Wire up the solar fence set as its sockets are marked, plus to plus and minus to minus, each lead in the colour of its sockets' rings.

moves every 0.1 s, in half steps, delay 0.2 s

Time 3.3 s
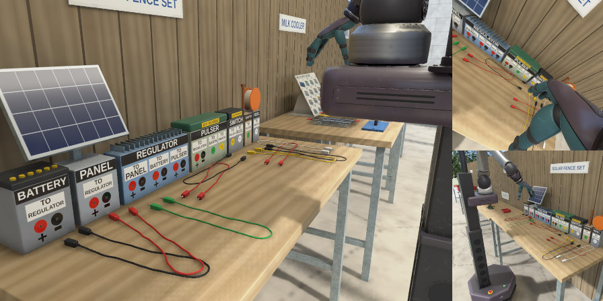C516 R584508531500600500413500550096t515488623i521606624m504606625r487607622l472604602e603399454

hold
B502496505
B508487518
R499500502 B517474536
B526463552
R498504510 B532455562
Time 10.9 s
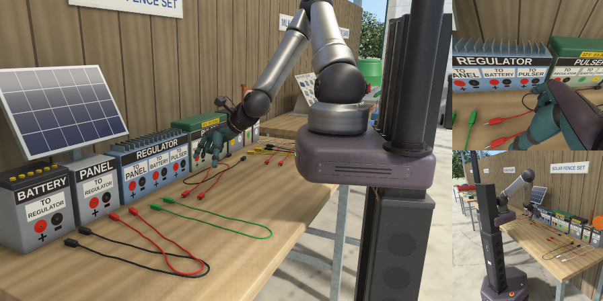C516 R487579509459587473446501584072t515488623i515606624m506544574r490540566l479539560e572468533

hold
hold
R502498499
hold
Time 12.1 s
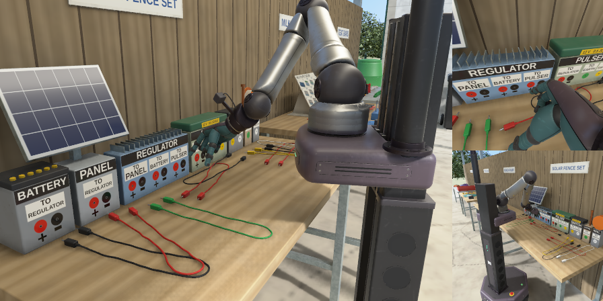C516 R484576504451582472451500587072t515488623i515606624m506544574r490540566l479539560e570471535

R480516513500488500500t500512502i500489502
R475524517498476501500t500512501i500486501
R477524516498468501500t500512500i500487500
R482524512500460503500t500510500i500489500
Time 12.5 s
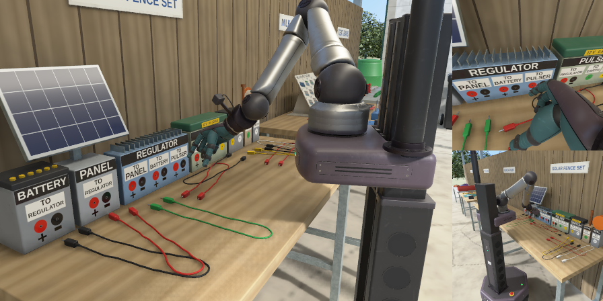C516 R482578505452582470447500585059t515496625i515597626m506543574r490540566l479539560e570472536

R485524510501456502500t500511500i500488500
R487526510500456500500t500512500i500488500
R489526509500456500500t500510500i500488500
R491526507500456500500t500509500i500489500
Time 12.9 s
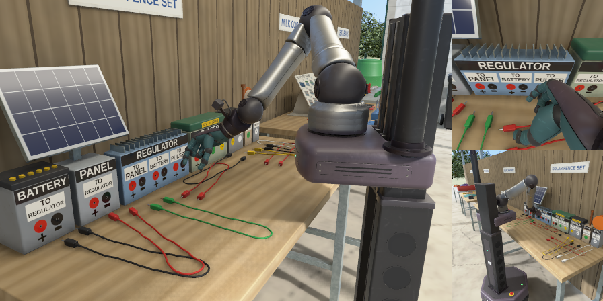C516 R479582507459582459429500570037t515510625i515581626m506544574r490540566l479539560e574478539

R491524507500456500500t500509500i500495500
R494522505500460500500t500502500
R497520502500466500500t501513497i502484496m500500499r500500499l500500499
R500518500501476502500t500504500i500497500m500501500r499500500
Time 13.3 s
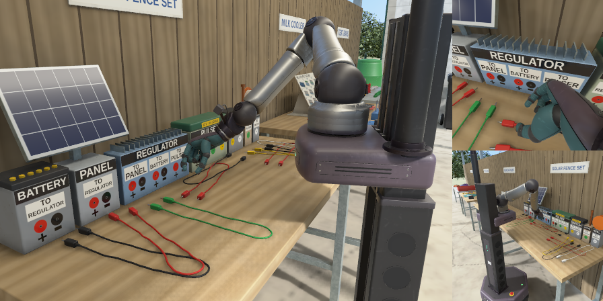C516 R478587508472582450413500549020t515522625i516570626m506543574r490540566l479539560e578485543

R502514499501486502500t501516496i501486496m500500499r500500499l500500499
Rt499498501i498507502m500500501r500500501l500499500
Rl500500501
R503500498500498500500
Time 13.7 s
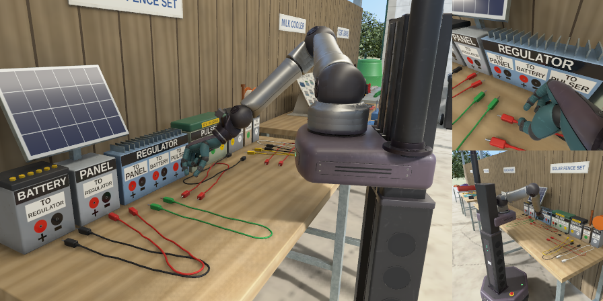C516 R478590508479582447407500537003t516533623i516558623m506544574r490540565l479539559e580492546

Ri500503500
R502498499
hold
R497500490500502500500
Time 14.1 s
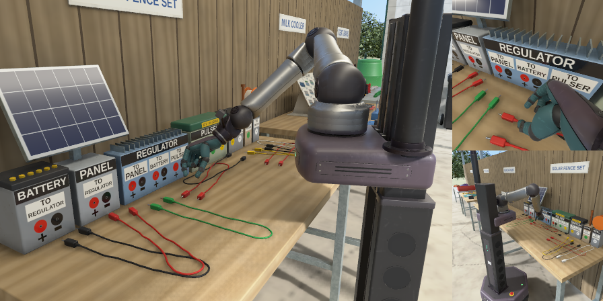C516 R478590508479582446407500536014t515526624i515567625m506544575r490540567l479539560e581493546

R494506477
R489518460500502500500
R485532446500504500500
R485544448
R490550462
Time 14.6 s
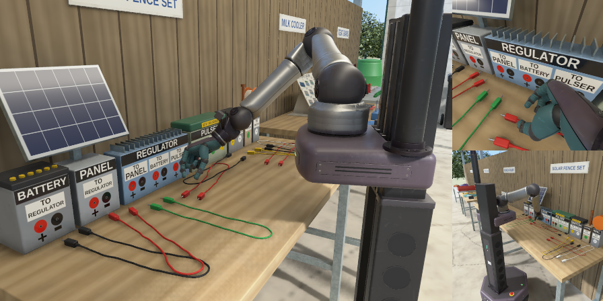C516 R477591506479582446407500536014t515526624i515567625m506544575r490540567l479539560e578493546

R495544481
R499532493
hold
R502508499
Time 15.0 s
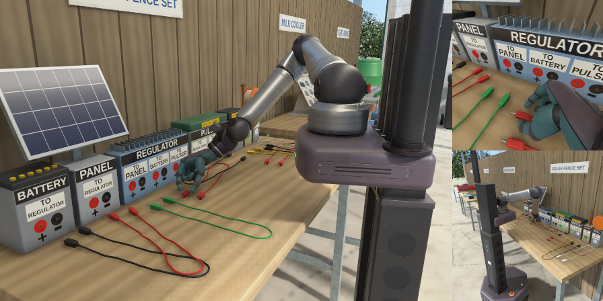C516 R475599498478582447408500538014t515526624i515567625m506544575r490540567l479539560e570500548

hold
R502500499
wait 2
Rt500506500i500495500
hold
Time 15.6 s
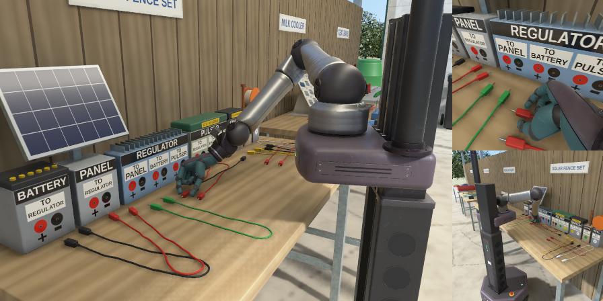C516 R475601498478582447408500538014t515526624i515567625m506544575r490540567l479539560e570502548

Rt500506500i500495500
Rt499505500i500495500
Rt499505500i500495500
Rt499505500i501495500
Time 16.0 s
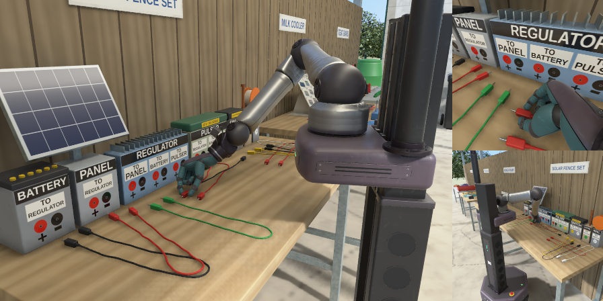C516 R475601498478582447408500538006t516532625i515562625m506544575r490540567l479539560e570502548

Rt500504499i501496499m500500499r500500499l500500499
Rt500512496i502489496m500500497r500500497l500500498
Rt501518493i503483493l501500497
Rt500511496i501490496m500500497r500500497
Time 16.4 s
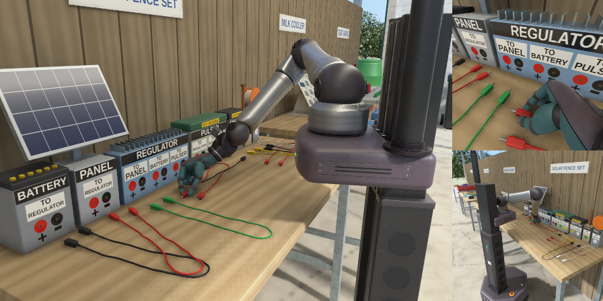C516 R475601498478582447408500538003t516534625i516559626m506544574r490540566l478539559e570502548

R502496499500502500500t500508497i501492497m500500497r500500497l501501497
R502488499500504500500m500500497r500500497
R502482499500510500500m500500497r500500497l500500498
R502482496500520500500m500500497r500500497l500500498
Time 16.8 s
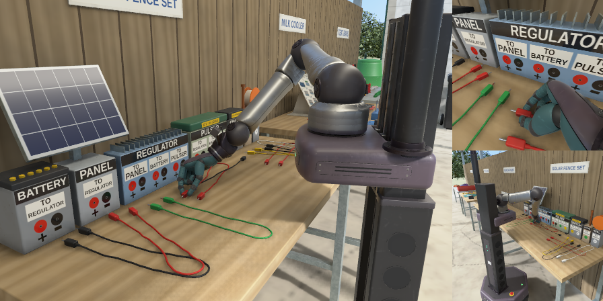C516 R475601498478582447408500538002t516535624i516559625m506544571r490540563l479540556e570502548

R502484496500530500500
R502486496500540500500t501509497m500500497r500501497l500501498
R502484496500544500500e472484494
R502484496500546500500m500500497l500501498e467492493
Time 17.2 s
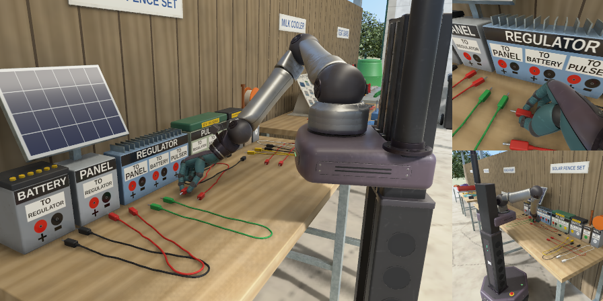C516 R474598498471582450413500550002t515534624i516559625m506544567r490540559l479540553e568498547

R500484497500546500500r499501499e461496493
R499484496502546499500m500501498e458504495
R496486495502546499500r500502499e451510496
R496486495502546499500t502510497i502490497e447518494
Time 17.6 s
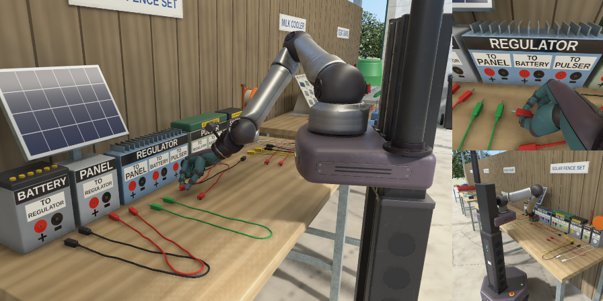C516 R474596498459581459430500571002t515535624i516559625m507544564r490541557l478541551e563496546

R496488495500546500500t502512496i502488496e444522493
R493488495500548500500t502514496i502486495
R493490495500548500500t502516495i502484494r499501500
R491490495500546500500t503518494i503482493
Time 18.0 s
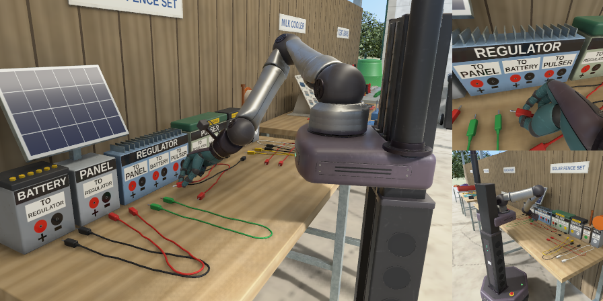C516 R473594498451582470449500586002t516535624i517559625m507545563r490543556l478541551e555498545

R489492496500546500500t503519493i503481492
R488492497501546502500t502516494i502483493e432540482
R488492497503546500500t502518493i502481492e434544481
R489494499502546499500t502515494i503484494
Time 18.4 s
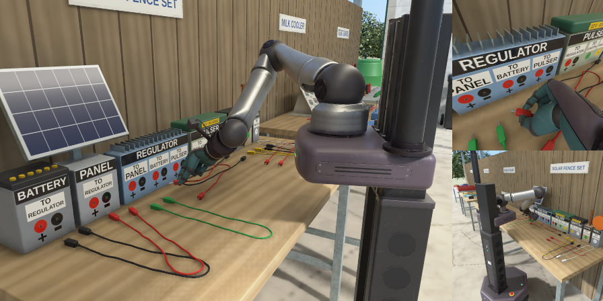C516 R470592498444582487478501597001t516536624i516559625m507545563r490543556l478541551e544503543

R489494499500546500500t502517494i503482493
R489496499500548500500t503516495i503484494
R487496500500548500500t502510497i502490497
R487498500500548500500t502508498i501492498e439518462
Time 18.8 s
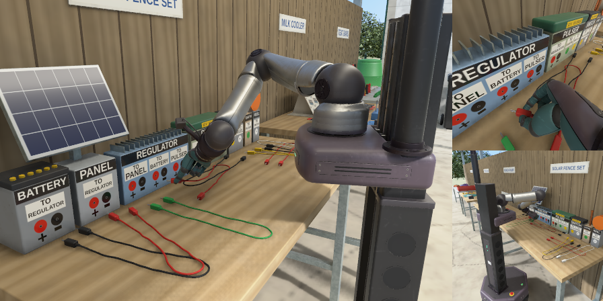C516 R468591499442582503505500600002t516535624i516559625m507545563r490543556l478541551e533510540

R486496501500546500500e441496460
R486496501500546500500i501491497e439484452
R484496502500542500500e446478454
R484500502500538500500e452476456
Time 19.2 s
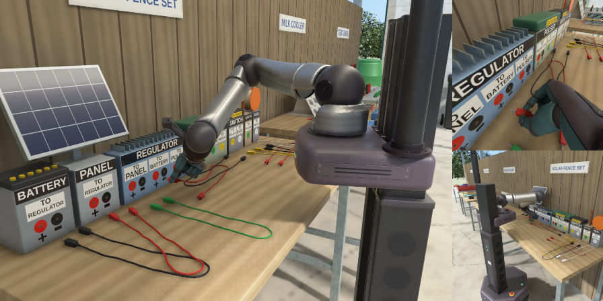C516 R466591499446582518532500595002t516535624i516559626m507545563r490543556l478541551e523514534

R481498508500526500500e464472465
R477498513500516500500e476472473
R480498513e486476483
Re494490492
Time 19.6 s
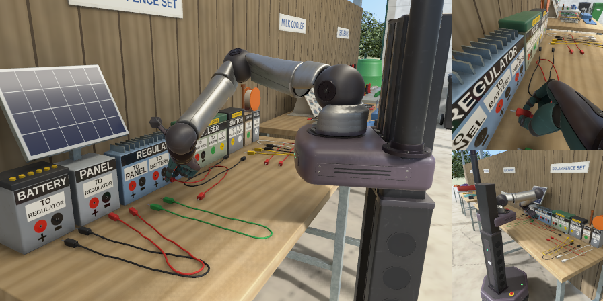C516 R463591500450582529550500587002t516535624i516559625m507545563r490543556l478541551e515510527

R495498504
hold
hold
R502498499
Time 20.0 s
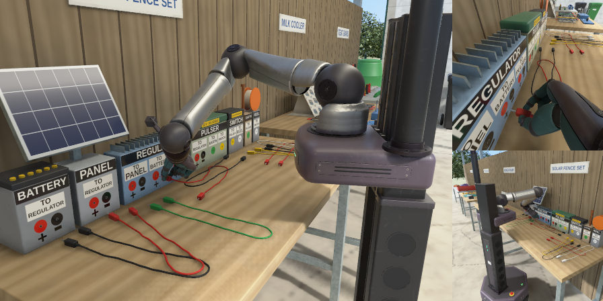C516 R460591502451582530553500585002t516535624i516559625m507545563r490543556l478541551e513507525

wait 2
R496498501499498498500e498490494
R488498504499498496500e494482489
R485498507e493478488
R488498507e492478486
R491498507499500498500
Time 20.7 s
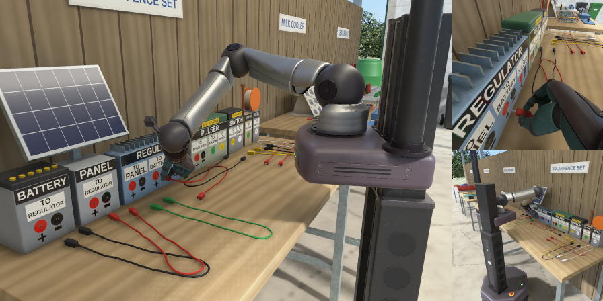C516 R459591502452582529552500585002t516535624i516559625m507545563r490543556l478541551e513505525

R492498506
R495498504
hold
hold
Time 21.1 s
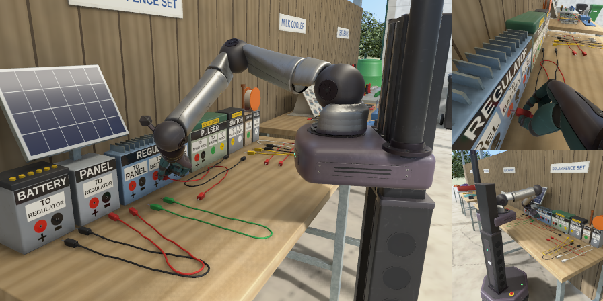C516 R457591504453583529552500585002t516535624i516559625m507545563r490543556l478541551e512503523

hold
R497498502t501510497i502490497
R491498505t501512496i502488496
R487498506
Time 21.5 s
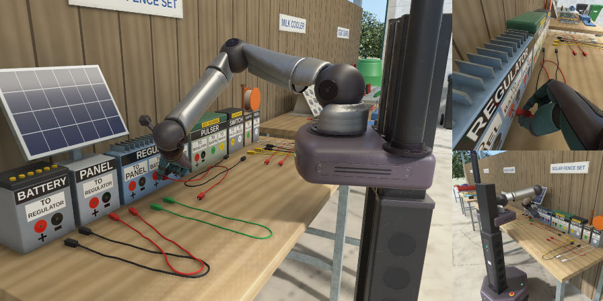C516 R457591504453583529552500586002t516535624i516559625m507545563r490543556l478541551e512502523

R485498507t502514495i502485494
R482498506t502517494i503482493
R481498508t503519493i504479491
R481498508t505522492i504476490
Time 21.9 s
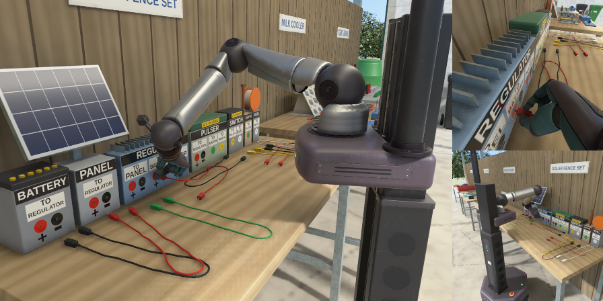C516 R455590505453583529552500585002t515536624i516559625m507545563r490543556l478541551e512502523

R481498508t507524490i505474488
Rt507524489i504472486
hold
Ri505473487
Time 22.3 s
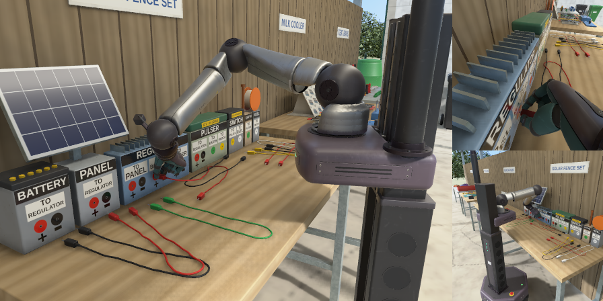C516 R453590506453584529552499585000t513537623i517560626m507545563r490543556l478541551e512502522

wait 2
R496500501t504512496i502485495
R498500501t500499500i500499500
R500500500t500498500i500502500
R504500499t501496500i500503500
R520502489500500503500t501496500i500503499
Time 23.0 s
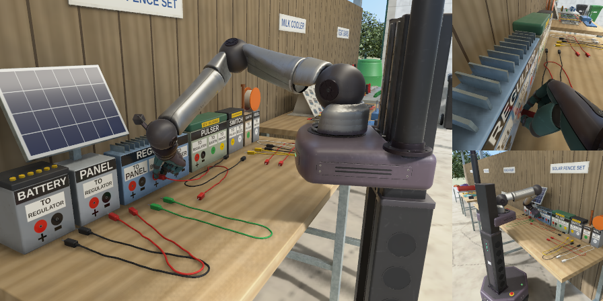C516 R453590506453583529552499585001t513537623i515561626m507545563r490543556l478541551e512502522

R536502481501498504500t500497500
R550504476
R551504475501496504500t501498500m500499503r500498502l500499501
R538504483t501497501m500499506r500499503l500499503
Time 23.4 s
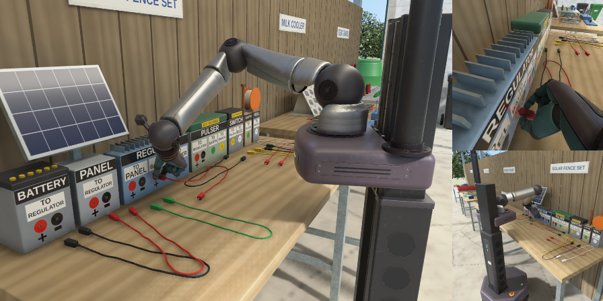C516 R454590505452583529552500586007t513533623i515565625m507545563r490543556l478541551e512502523

Rm500497506r500498507e501506502
R508500497t501498501m500500506l501499506
Rm500500505r500500504
R502498499m500501504r500500502l501499504
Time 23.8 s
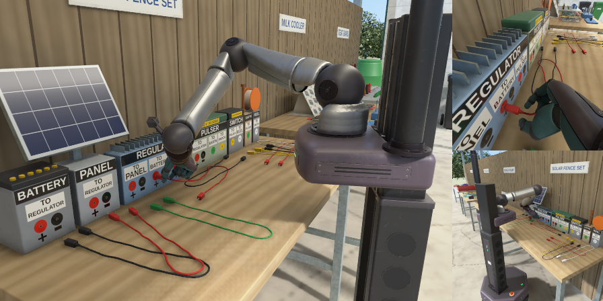C516 R461591501450582528550501587010t514530624i515566625m507543568r490541560l478540554e512502523

Rr500500502
Rt500505500i500497500m499500502r500499502
R498498501501500502500l500500501
Rt500505500i500497500
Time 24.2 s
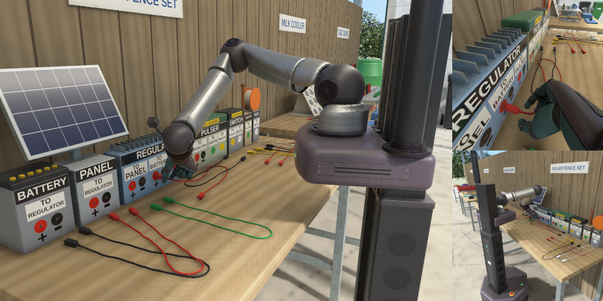C516 R461591501450582528550501587011t515529624i515566625m507543573r490541565l479539559e513502523

R498500501t500504500i500497500
Rt500504500i500497500
R500500500t500504500i500496500
R500498500t500504500i500496500
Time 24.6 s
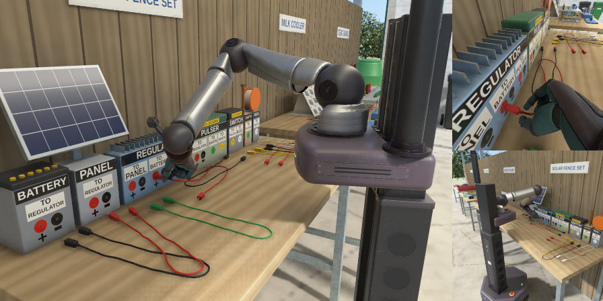C516 R461591501450581529550501587002t515535624i516562625m506543574r490540566l479539560e512502523

R498498501t500504500i500496500
R497498502t500504500i500496500
R491498505t500504500i500499500
R487498506i500498500
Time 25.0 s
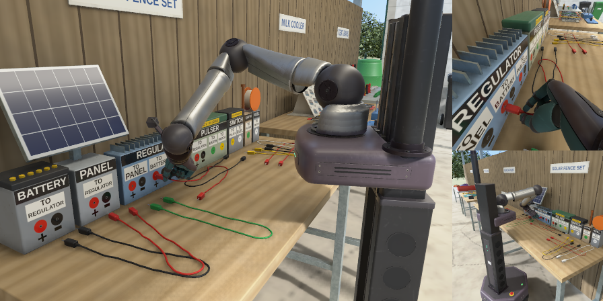C516 R460591501450581529550501587000t515540624i516558626m506543574r490540566l479539560e512502523

R482498506t502513496i502487496m500500498r500500499l500500499
R482498509t503523490i504476490m501500497r500500497l501500497
R477498510t505529486i506469485m501500497
R476498511m500500497r500500497l501501497
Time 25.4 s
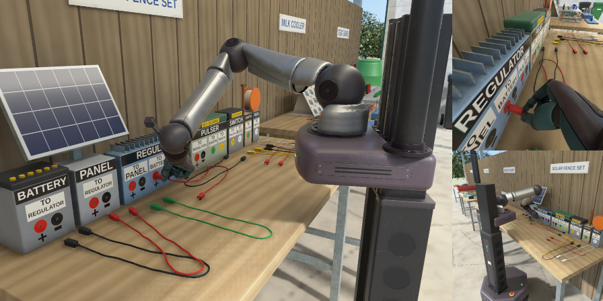C516 R459591502450582529550500586000t513542625i516558626m506543573r490540565l478539559e512502523

Rm500500497r500500497l501500497
Rm500500497l500500498
Rm500500497r500500497l500500498
Rm500500497l500500498
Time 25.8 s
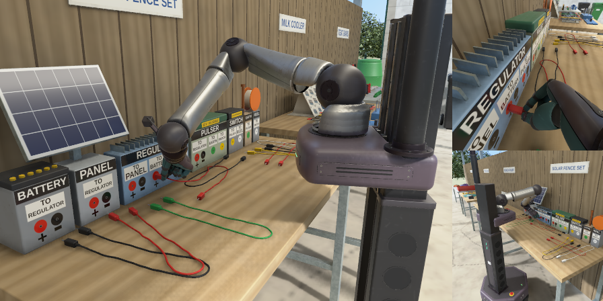C516 R458591502451582529551500586000t513543624i516558626m506543569r490540561l479539555e512502522

Rm500500497r500501497l500501498
R485500507t505527487i506470486
R491500505t504517492i504479491m500500501r500500501l500500501
R498498501t502498498i501496497m500501504r500499504
R504498499t502485500i500507499m500500504l500499505
R510494497t502483501i499509500r500502505l500500504e505502506
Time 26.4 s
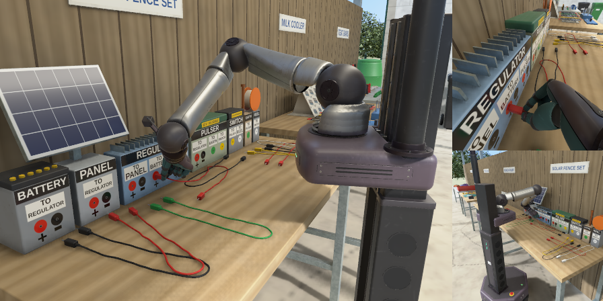C516 R458591502451582529551500586000t513543624i516558626m507544566r490540558l478540553e512502522

R515490496t501485501i499510500m500500502r500501504l500500503
R516486495t500494500m500500502l500500502
R516480495t500499500i500501500m500500502r500500502
R523472497m500500502r500500501l501500501
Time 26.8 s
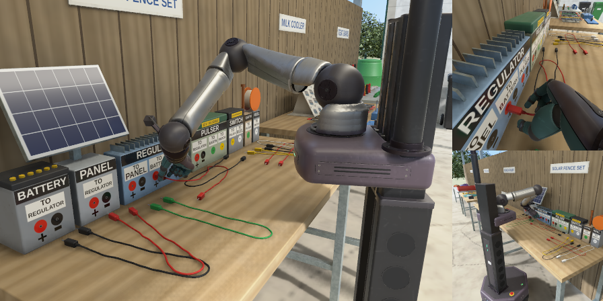C516 R459590502450581529550501586015t515526624i515568625m507544570r490541565l478539558e512502523

R543458512i500498500m499500502l501500501
R567448533
R582456562m500500502
R589472583e602452555
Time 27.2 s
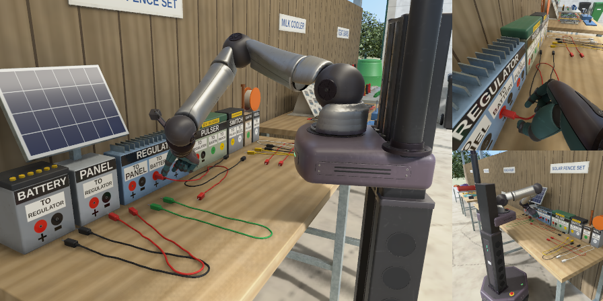C516 R464585502449581529550501587015t515526624i515568625m506544573r490541566l479539559e515499524

R587486597e612460554
R587490600e618462549
R585490601e622458538
R585492601e625456529
